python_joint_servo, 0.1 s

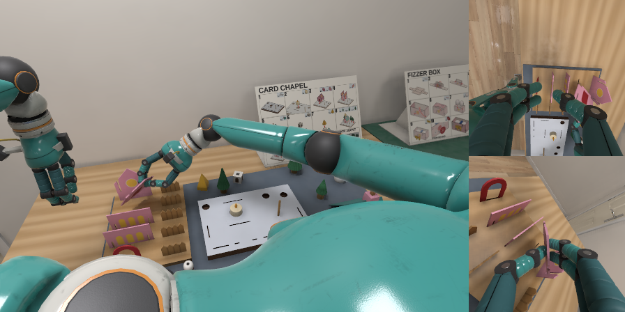R joints 88 3 -59 41 112 -51 -24, 524 275 963, -5 83 -56, 54 49 68, 0, tips 0 -7 144, 12 8 146, -12 8 147. L joints 104 98 -87 108 -72 90 31, 396 404 1066, 0 0 -100, 100 0 0, 16, tips 0 17 146, 12 -16 147, -12 -16 147. Torso joints 478. Base. Camera -69 156 1429, 80 -18 -58, -24 -97 -3
right.servo_j([1.529, 0.049, -1.031, 0.708, 1.962, -0.883, -0.423])
right.gripper.move(0.000)
right.move_thumb(0.000, -0.007, 0.144)
right.move_index(0.012, 0.008, 0.146)
right.move_middle(-0.012, 0.008, 0.147)
left.servo_j([1.820, 1.719, -1.511, 1.878, -1.255, 1.566, 0.533])
left.gripper.move(0.016)
left.move_thumb(0.000, 0.017, 0.146)
left.move_index(0.012, -0.016, 0.147)
left.move_middle(-0.012, -0.016, 0.147)
torso.move(0.478)
base.move(0.000, 0.000, 0.000)

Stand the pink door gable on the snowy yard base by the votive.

right.servo_j([1.541, 0.147, -1.073, 0.890, 1.913, -0.852, -0.227])
right.move_thumb(0.000, 0.005, 0.139)
right.move_index(0.012, -0.003, 0.141)
right.move_middle(-0.012, -0.004, 0.142)
left.servo_j([1.820, 1.718, -1.511, 1.879, -1.255, 1.566, 0.534])
left.move_thumb(0.000, 0.018, 0.146)
